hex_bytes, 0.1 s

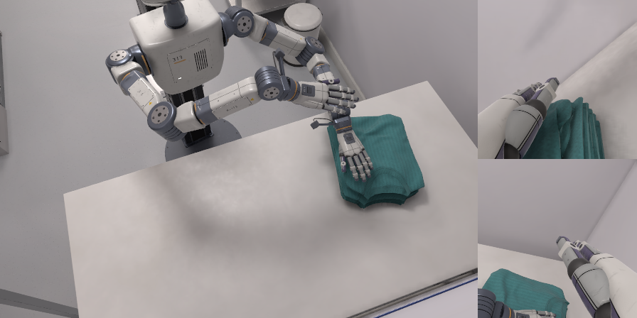R 215 950 689, 33 92 20, 94 -31 -14, 30, tips 55 104 74, 27 144 97, 5 154 102, -18 145 97, -40 123 85. L 360 1276 620, 14 89 -44, -23 46 86, 30, tips 56 -104 75, 27 -143 98, 4 -153 102, -18 -144 98, -40 -123 85. Base. Camera 1333, -3 89 46, 100 4 0

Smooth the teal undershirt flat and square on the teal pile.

800800800800800800B2A800800800800800800800800800800800800800800800800800800800800800B10800800800800800800800800800800800800800800800800800800
